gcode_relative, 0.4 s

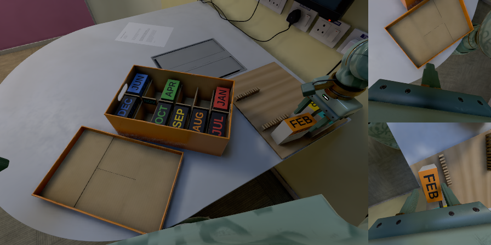R 360 -430 130, 0 1 -100, 99 11 0, 56. L 338 325 224, -8 -24 -97, -95 -27 14, 0. Base. Head -11 57. Camera 162 -14 542, 53 -11 -84, -20 -98 0

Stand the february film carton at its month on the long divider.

T1 G91 G1 X4.3 Y-0.6 Z-7.5 A-0.5 B0.1 C0.0 S56.2
